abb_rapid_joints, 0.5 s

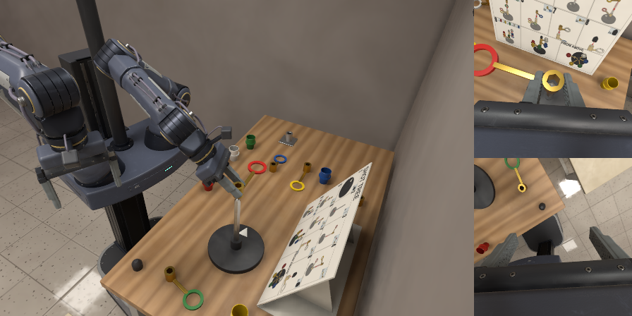R joints 1 8 3 83 -20 90 18, 420 -303 360, 0 0 -100, -26 -97 0, 110. L joints -75 67 -69 80 9 46 54, 577 -2 259, 59 33 -74, 49 -87 0, 30. Torso joints 580. Base. Camera 956 -454 816, -51 60 -61, 75 66 2
T_ROB_R: MoveAbsJ [0.6,7.9,3.1,83.1,-20.3,89.9,17.7], vmax, fine, tool0;
T_ROB_R: g_MoveTo 110.0;
T_ROB_L: MoveAbsJ [-74.5,67.3,-69.2,80.1,8.6,46.0,53.7], vmax, fine, tool0;
T_ROB_L: g_MoveTo 29.8;
Set_torso [579.5];
Set_base [0.0,0.0,0.0];

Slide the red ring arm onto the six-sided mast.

T_ROB_L: MoveAbsJ [-73.7,70.8,-67.2,83.2,9.8,40.6,55.6], vmax, fine, tool0;
T_ROB_L: g_MoveTo 22.0;
Set_base [0.2,0.2,0.0];
